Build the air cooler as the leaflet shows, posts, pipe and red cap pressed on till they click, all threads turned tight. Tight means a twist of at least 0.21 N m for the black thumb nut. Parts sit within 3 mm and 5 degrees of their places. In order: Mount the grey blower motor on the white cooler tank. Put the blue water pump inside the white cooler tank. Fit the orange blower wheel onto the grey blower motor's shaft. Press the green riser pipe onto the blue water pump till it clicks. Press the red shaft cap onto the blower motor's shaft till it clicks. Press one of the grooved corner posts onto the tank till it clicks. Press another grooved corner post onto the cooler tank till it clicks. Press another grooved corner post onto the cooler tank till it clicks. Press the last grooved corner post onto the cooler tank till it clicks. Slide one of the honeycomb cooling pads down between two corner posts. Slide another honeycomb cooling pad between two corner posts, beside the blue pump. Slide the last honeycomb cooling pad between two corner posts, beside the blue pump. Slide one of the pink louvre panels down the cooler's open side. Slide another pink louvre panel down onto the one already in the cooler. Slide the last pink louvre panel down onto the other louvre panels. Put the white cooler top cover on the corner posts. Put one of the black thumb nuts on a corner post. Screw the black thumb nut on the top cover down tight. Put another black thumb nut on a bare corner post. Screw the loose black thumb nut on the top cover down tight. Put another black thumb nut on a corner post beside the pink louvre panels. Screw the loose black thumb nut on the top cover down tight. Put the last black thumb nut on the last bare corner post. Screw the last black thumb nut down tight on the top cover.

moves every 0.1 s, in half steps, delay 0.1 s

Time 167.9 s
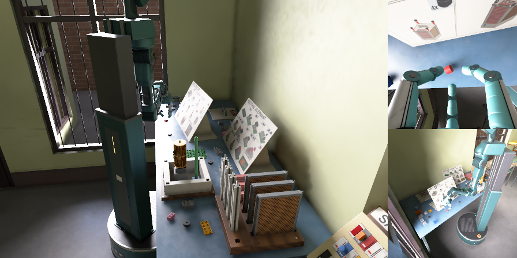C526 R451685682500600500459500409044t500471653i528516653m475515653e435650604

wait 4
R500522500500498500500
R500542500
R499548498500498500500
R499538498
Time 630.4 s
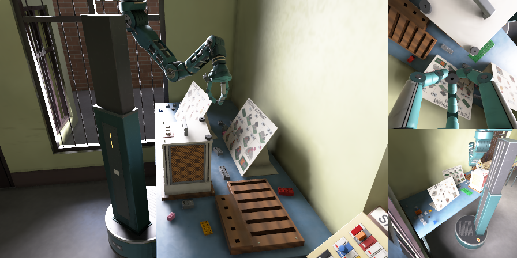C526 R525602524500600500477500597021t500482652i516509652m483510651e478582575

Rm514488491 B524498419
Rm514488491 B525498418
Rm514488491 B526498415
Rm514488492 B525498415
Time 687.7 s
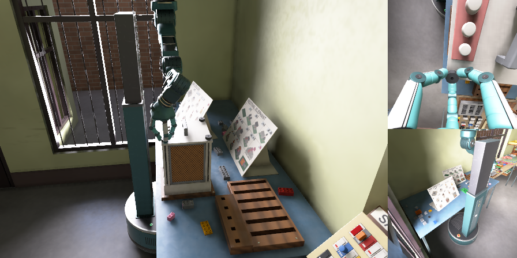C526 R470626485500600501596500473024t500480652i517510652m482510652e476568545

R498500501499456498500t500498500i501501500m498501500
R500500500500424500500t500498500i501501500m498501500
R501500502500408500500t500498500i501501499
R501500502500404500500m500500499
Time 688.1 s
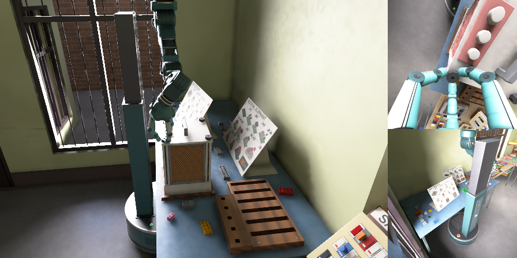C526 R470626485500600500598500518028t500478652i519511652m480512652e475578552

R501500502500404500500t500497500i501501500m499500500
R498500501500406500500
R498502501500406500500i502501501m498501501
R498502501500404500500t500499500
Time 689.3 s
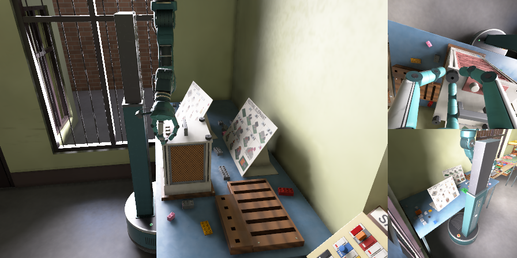C526 R470626485500600500510500599032t500476652i521512652m479512652e467592564

R498500501500504500500t500505500i496498500m503498500
R501500502500512500500t500501500i499499500m501499500
R501500502500542500500t500505498i494496497m506496497
R501500502501576502500t500509496i489494495m511494495
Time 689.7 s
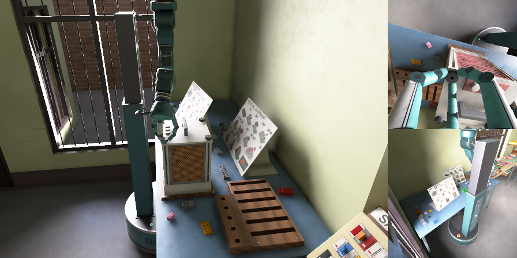C526 R470626485500600500523500597024t500480653i517510652m482510652e468591564

R502500499501592502500t500506497i494496497m506496497
R502500499500596500500t500507497i494496497m507496497
R500498500498596501500t500508497i492495496m509495496
R500498500498596501500t500509496i490494495m510494495
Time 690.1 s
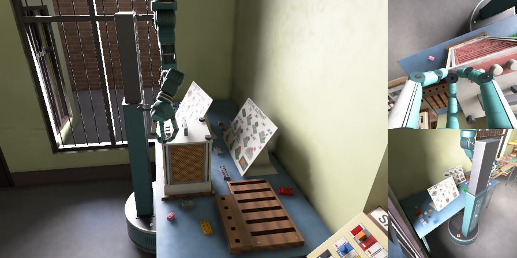C526 R470626485500600500579500561022t500481652i516509651m483510651e473586559

R499500498500596500500t500510495i489493494m512493494
R499498498500596500500
R499498498500596500500t500511495i487492493m513492493
R499498498501590502500m514491493
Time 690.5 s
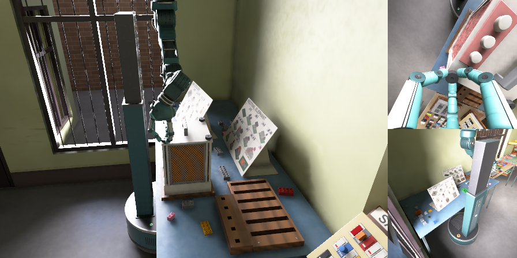C526 R470626485500600500600500498022t500481652i516509651m483510651e475575549

R497498499500558500500
R497498499500522500500
hold
hold
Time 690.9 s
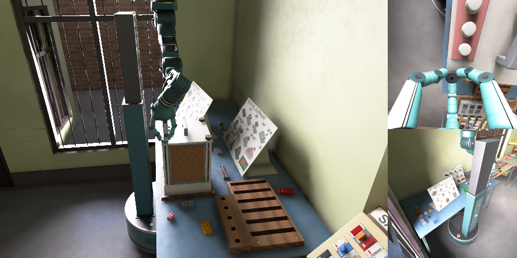C526 R470626485499600500596501472021t500481652i516509651m483510651e476569545

Rt500509496i490494495m510494495
Rt500503499i496498499m504498499
R497498499499496498500t500499500i501500500m499500500
R497498499499486498500t500499500
R497500499502456499500t500498499i501501499m499501499
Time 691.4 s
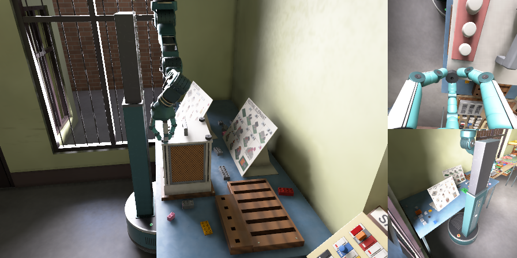C526 R470626485500600500597500476025t500480652i518510652m482511652e475570546

R500502500502424499500t500498500i501501500m498501500
R500502500500408500500t500498500i501501499m498501500
R501500502498404501500
R501500502500404500500t500498500i502501500
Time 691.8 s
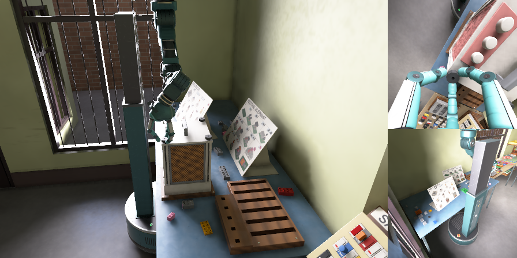C526 R470626485500600500594500534029t500478652i519511651m480512652e474581554

R499500503500404500500i502501501
R498500501499404498500t500498501m499501501
R498500501499404498500
R498500501500404500500
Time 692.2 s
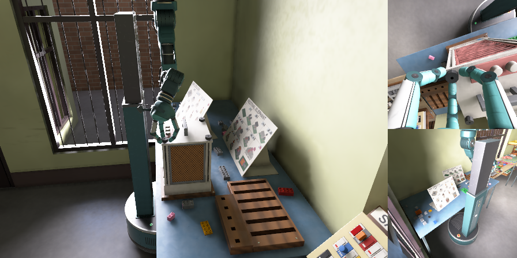C526 R470626485500600500550500586032t500475652i521512652m479512652e470590562

R498500501500412500500
R500500500498442501500i501501500
hold
R500500500
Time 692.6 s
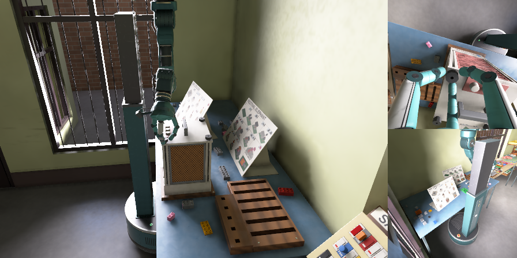C526 R470626485499600499510501599033t500475653i522513652m479512653e467592564

hold
Rt500503500i498499500m503498500
Rt500506500i496498500m505497500
R498500501502502499500t500505500
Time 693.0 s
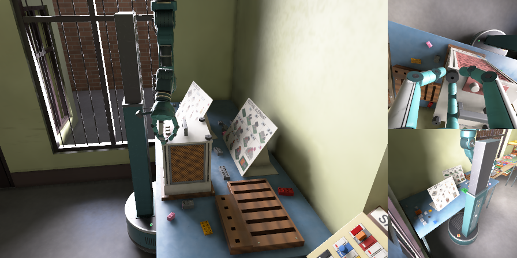C526 R470626485500600500510501599029t500478653i521512652m481511653e467592564

R500500500502504499500i496498501
R500500500500512500500t500504498i497498498m504497497
R501500502500542500500t500507496i493496496m509495495
R499500503500576500500t500506497i495497496m507496496
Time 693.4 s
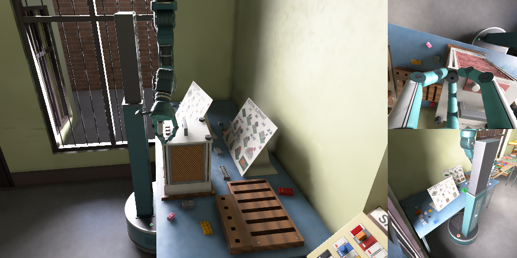C526 R470626485500600500524500597023t500480652i517510651m483510652e468591564

R500498500500592500500t500507497i494497497m508495496
R500498500501596502500t500509496i492495496m511494495
R500498500501596502500t500510495i490494495m513492493
R500498500498596501500t500511495i488493494m514492492
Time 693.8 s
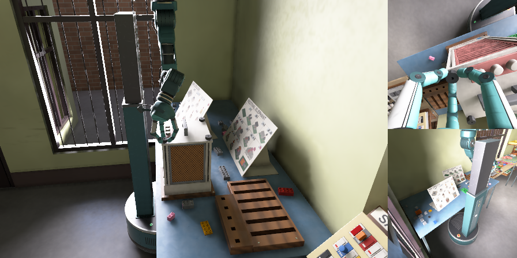C526 R470627485500600501579499562022t500481652i517510651m483510652e473586558

R500498500498596501500t500511495m515491492
R500498500500596500500i488493494
R500498500500594500500t500509496i490494495m513493494
R500498500500588500500t500507497i493496497m510494495
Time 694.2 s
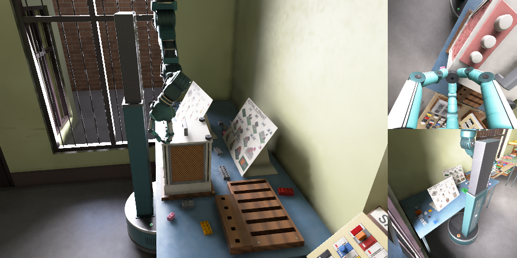C526 R470627485500600500600500498022t500481652i517510651m483510652e475575549

R498496501500558500500
R497496499500524500500
hold
Rt500509496i490495495m512493494
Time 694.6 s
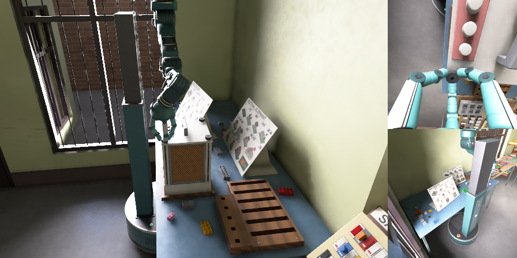C526 R470626485500600500596500472022t500481652i517510651m483510652e475569545

R498498501t500507497i492495496m510494495
Rt500502499i497498499m503498499
R500498500500498500500t500499500i501500500m499500500
R500498500500496500500t500499500i501501500m499501500
R500498500500488500500t500498500i502501500m498501500
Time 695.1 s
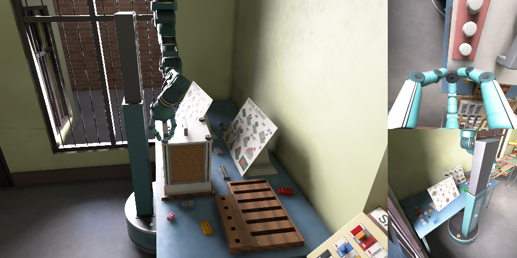C526 R470626485500600500596500474025t500479652i519511652m482510652e475569545

R500500500500456500500t500498500i502501500
R500500500500424500500t500498500m498501500
R499502503500408500500
R499500503500406500500t500498500m498501500
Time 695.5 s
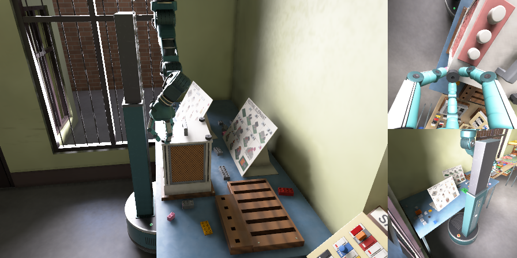C526 R470626485500600500598500518030t500477652i520512652m480512652e475579552

R499500503500404500500i501501500
R498500501500404500500t500498500
R498502501500404500500
R500500500500404500500
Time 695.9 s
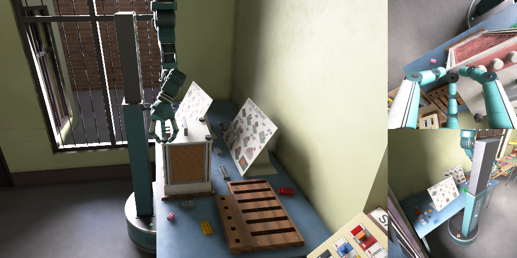C526 R470626485500600501565500576033t500475652i521512652m479512652e471588560

R500500500500404500500m499500500
R498500501500412500500
R498500501497442499500
hold
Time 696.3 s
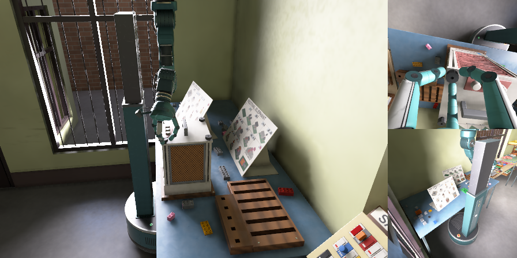C526 R470626485500600500512500599033t500475652i521512652m478513652e467592564

hold
hold
Rt500502500i499499500m502499500
R501500502503502501500t500504500i497498500m504498500
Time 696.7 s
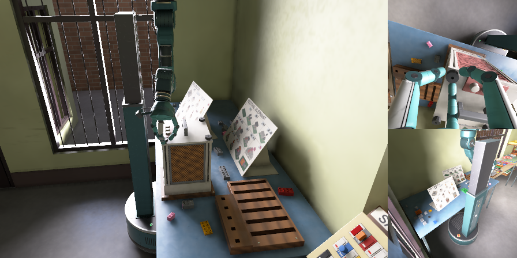C526 R470626485500600499510501599033t500475652i521512652m478512652e467592564

R498500501503504501500
R500500500500512500500t500504500i497498500m504498500
R500500500500544500500t500501500i499499500m502499499
R501500502500576500500t500504498i494497497m507496496
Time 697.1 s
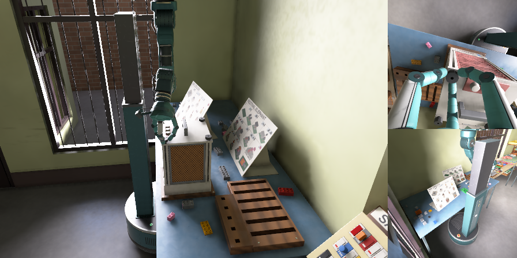C526 R470626485500600500524500597025t500479652i518510652m482511652e468591564

R500500500500592500500t500508496i490494495m511494494
R500500500498594501500t500509496i489494494m512493494
R499498498499596503500t500507497i492495496m510494495
R499498498500596500500
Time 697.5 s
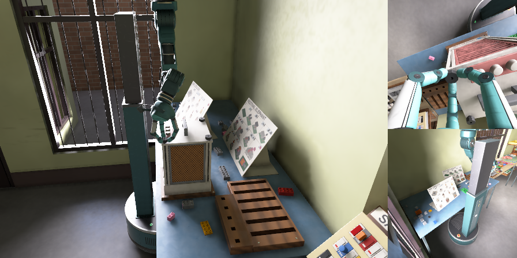C526 R470627485500600500579500562022t500480651i516509651m483510651e473586559

R499498498500596500500
R499498498500596500500t500508497i491495496m511493495
R499498498500596500500t500510496i489494495m512492494
R497498499500590500500t500510495i488493494m513492493
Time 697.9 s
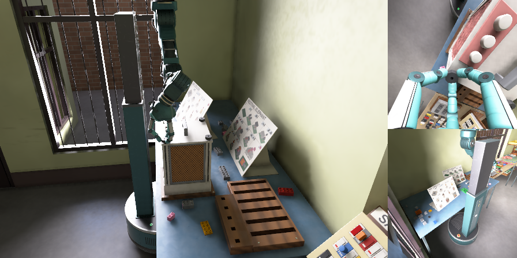C526 R470627485500600500600500498022t500480651i516509651m484509651e475575549

R496496501501558502500
hold
hold
R497496499499500498500
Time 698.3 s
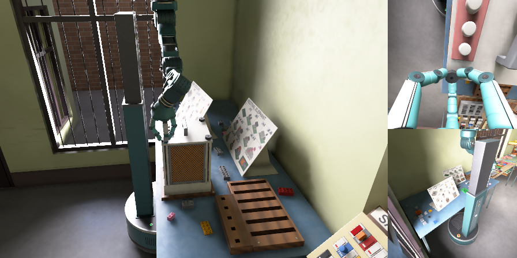C526 R470627485499600500596501473022t500480651i516509651m484509651e476569545

hold
hold
R497498499t500508497i491495496m510494495
R497498499501498497500t500503499i497498499m503498499
R497498499501494497500t500499500i501500500m499500500
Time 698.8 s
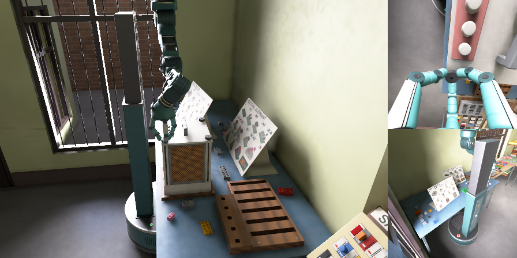C526 R470626485500600500596500472022t500480651i516510651m483510651e476568545

R497498499499486498500t500499500m499501500
R497500499500456500500t500498500i501501500m499501500
R500500500500424500500i500500499
R501500502500408500500
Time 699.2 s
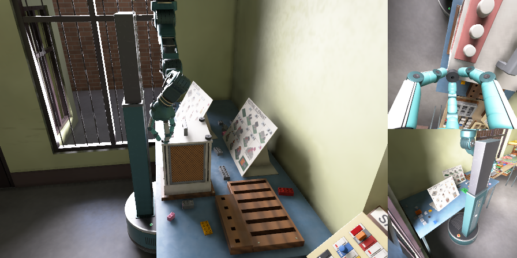C526 R470626485500600500600500501027t500478652i519511652m482510652e475575549

R501500502500404500500
R499500503500404500500
R498500501500404500500
R498500501499404498500
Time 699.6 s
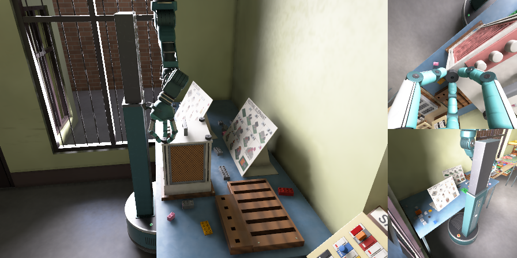C526 R470626485500600501577500564027t500478652i519511651m482511652e473586558

R498500501499404498500
R498502501500404500500
R498500501500412500500
R500500500498444501500
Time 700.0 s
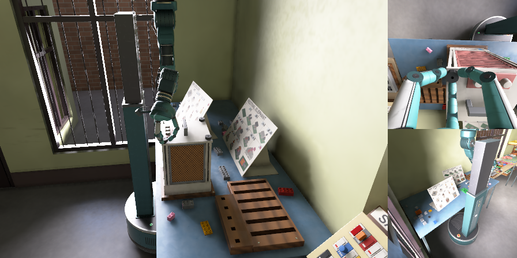C526 R470626485500600500520500598027t500477652i519511651m481511652e468591564

hold
R500500500500496500500
hold
hold
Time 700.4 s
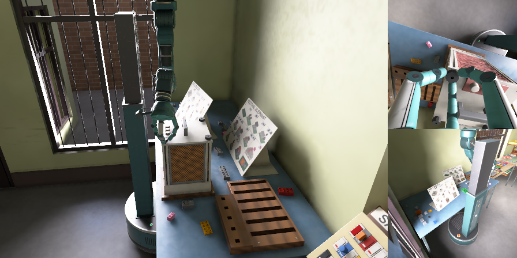C526 R470626485500600500510500599027t500477652i519511651m481511652e467592564

Rt500501501i501500502m501499501
R498500501500502500500t500503501i499499502m502499501
R498500501500504500500i498499501
R500500500500512500500t500502499i497498498m504498498
R501502502502542499500t500505497i493496496m509495495
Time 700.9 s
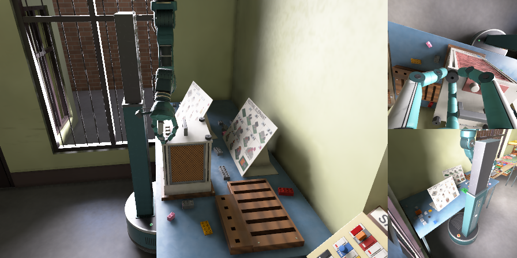C526 R470626485500600500512500599025t500479653i518510653m482510653e467592564

R501500502500576500500
R500500500500594500500t500507497i492495496m510494495
R500498500500596500500t500508497i491495496
R500498500500596500500t500509496i489494495m512493494
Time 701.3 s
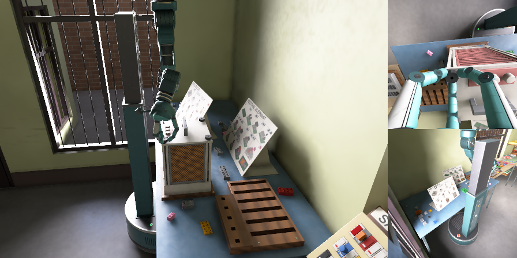C526 R470626485501600500561499579022t500480652i517510651m483510652e471588560

R499498498501596502500t500510495i488493494m514492493
R499498498501596502500t500511495m515491492
R499498498500594500500i488492493
R499498498498594501500
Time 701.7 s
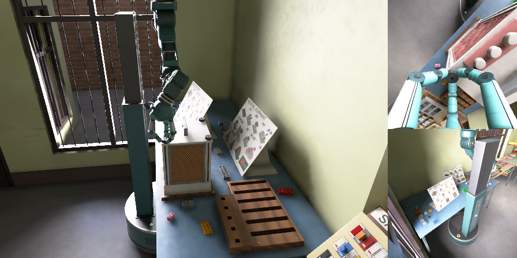C526 R470627485500600500597500523022t500481651i516509651m484509652e475578552

R497498499500590500500m514491492
R498498501500558500500
R497498499500524500500
hold
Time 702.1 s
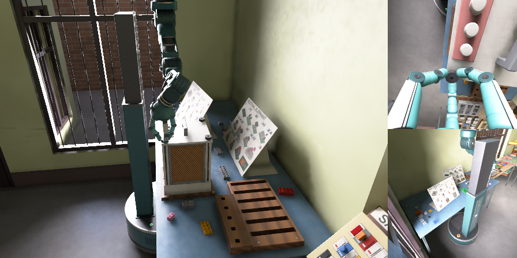C526 R470627485500600500596500473021t500481651i516509651m484509652e475569545

R498496501500500500500
hold
Rt500508497i491494496m511493495
Rt500503499i497498499m504498499
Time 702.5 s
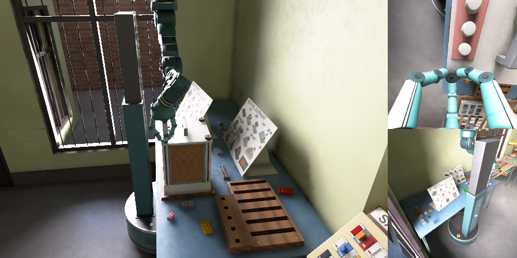C526 R470627485500600500596501472022t500481651i516510651m484509652e475568545

R498498501499496498500t500499500i501500500m499500500
R498498501499494498500
R497500499500488500500t500498499i501501499m499501499
R499500498500458500500i502501499m499501499
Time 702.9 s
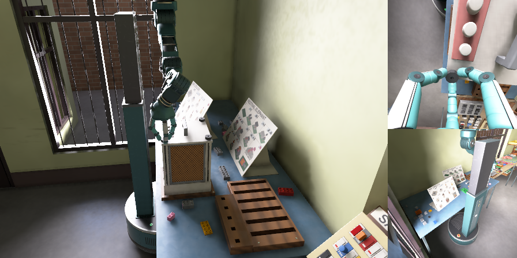C526 R470626485500600500597500475025t500479652i518510652m482511652e475570546

R500500500500424500500t500498500
R501500502500406500500
R501500502500404500500i500500501m498501501
R501500502500404500500t500498501i501501501m498501501
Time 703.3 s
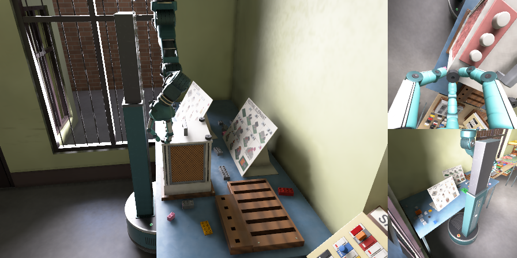C526 R470626485500600500596500527028t500477651i520511651m481511651e474581554

R499500503500404500500m498501501
R498502501500406500500t500498501i501501501
R498502501499406498500m499501500
R498500501499404498500
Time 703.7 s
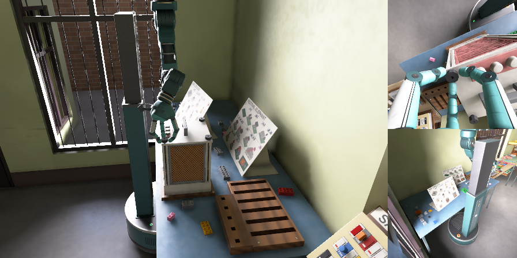C526 R470626485500600501558500581032t500476652i521512652m479512652e470589562

R498500501500410500500i501500500
R498500501498442501500
R500500500
hold
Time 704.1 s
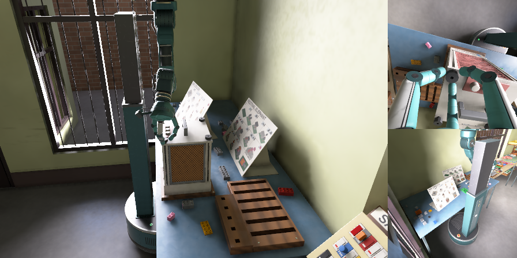C526 R470626485500600500510501599033t500475652i522513652m478513652e467592564

hold
Rt500503500i498499500m502499500
Rt500505500i493496500m507496500
Rt500505500i494497500m504498500
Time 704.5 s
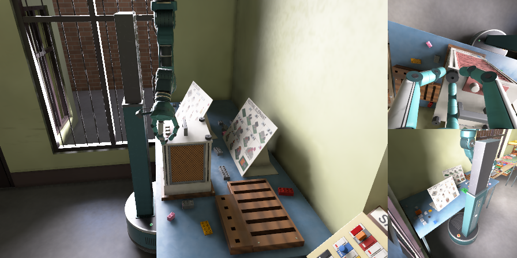C526 R470626485500600500511500599031t500477652i521512652m479512652e467592564

R500500500502502499500t500505500m504498500
R500500500502504499500t500501499i499499499
R500500500500510500500t500516492i480489488m520488488
R501500502500532500500t500529481i464479471m536479471
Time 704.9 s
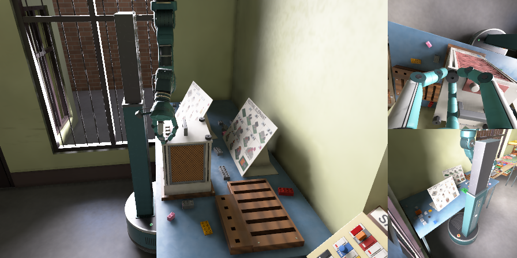C526 R470626485500600500513500599024t500480653i517510652m482510653e467592564

R500498500500554500500t500538473i457475457m544475456
R500498500500566500500t500536474
R503496501498568501500i459476459
R503496501499570503500
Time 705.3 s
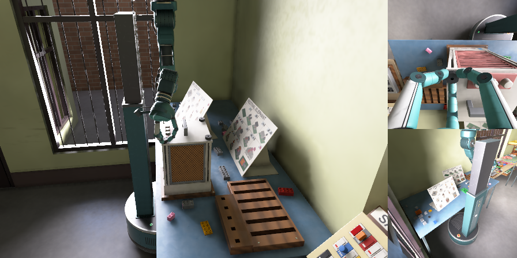C526 R470627485501600500548499588019t500483651i515508651m483510652e470590562

R503496501501570502500
R502496499500570500500
R502496499498568501500
R502496499498568501500
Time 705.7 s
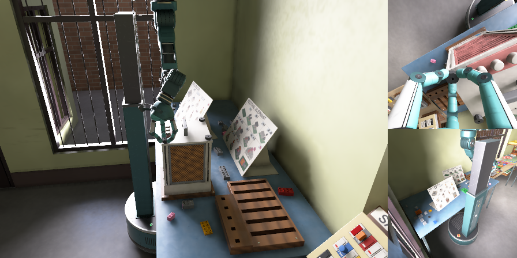C526 R470627485501600500584499555019t500483651i515509651m483510652e473584557

R502496499500570500500
R502496499500570500500
R501496497501570502500
R501496497501570502500
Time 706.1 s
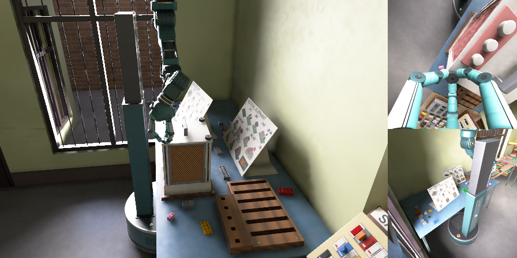C526 R470627485500600500599500510019t500483650i515509651m483510652e475576550

R501496497500568500500
R499496498500546500500
hold
Rt500534476i458477460
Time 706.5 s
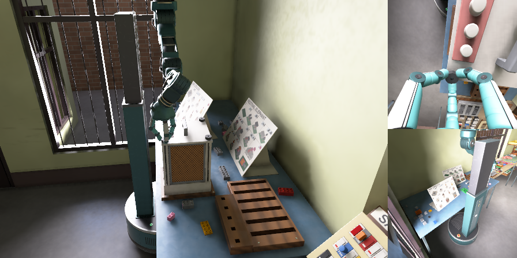C526 R470627485500600500597500474019t500483651i515509651m483510652e476569546

Ri458477460
Rt500527483i466482472m536479470
R498498497t500510496i487493493m514492493
R498500497t500499500i500500501m500500501
Rt500499500i501500500m499500500
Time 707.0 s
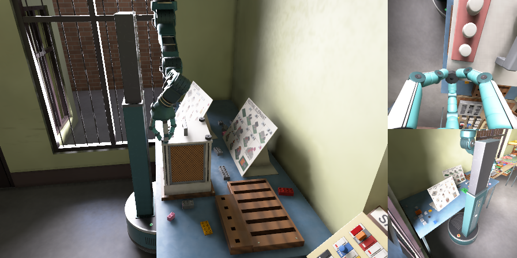C526 R470627485500600500596500474021t500481651i515509651m483510652e476569545

Rt500499499i501500499m499501499
Rt500499499i501500499m498501499
R497498499t500498499i501500499
R500492500m498501500
